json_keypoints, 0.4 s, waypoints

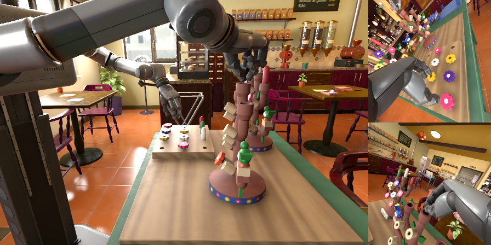R 745 96 324, 3 56 -83, 58 66 46, 0, tips 16 41 123, 24 52 125, 6 51 124, -13 41 61. L 393 369 115, 11 4 -99, -87 49 -8, 59, tips 17 -9 123, 27 -84 125, 6 -85 124, -13 -40 67. Base. Camera 824 -410 369, -41 86 -31, 91 42 -2
{"right": {"points": [741.3, 29.5, 423.6, 738.9, 89.5, 319.2, 750.6, 102.8, 328.5], "thumb": [16.2, 40.7, 123.1], "index": [23.9, 51.7, 124.5], "middle": [5.6, 51.0, 123.8], "ring": [-13.3, 41.4, 60.9]}, "left": {"points": [379.8, 363.6, 233.6, 359.1, 387.9, 111.4, 427.8, 349.1, 117.7], "thumb": [16.9, -8.8, 123.5], "index": [27.0, -84.2, 125.0], "middle": [5.6, -84.6, 124.4], "ring": [-13.1, -40.4, 66.8]}, "base": [0.0, 0.0, 0.000]}

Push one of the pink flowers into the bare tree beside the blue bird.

{"right": {"points": [741.1, 29.8, 423.6, 738.8, 89.8, 319.2, 750.5, 103.1, 328.5], "thumb": [17.3, 43.7, 122.3], "index": [23.9, 49.6, 123.8], "middle": [5.6, 50.2, 124.1], "ring": [-13.2, 41.2, 60.3]}, "left": {"points": [362.7, 388.5, 210.0, 330.7, 407.7, 89.4, 400.8, 371.2, 90.8], "thumb": [17.0, -8.5, 123.4], "index": [27.4, -84.4, 125.0], "middle": [5.6, -84.1, 124.4], "ring": [-13.1, -40.4, 66.9]}}
